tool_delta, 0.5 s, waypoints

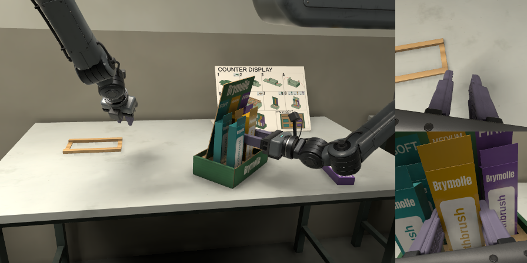R 168 353 944, -81 -1 59, 59 0 81, 51. L -226 334 1009, 1 72 69, 98 14 -16, 26. Base. Camera 481, 1 34 94, 100 -3 0

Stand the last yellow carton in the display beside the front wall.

R485499501500500500515 L500500500 B500500500
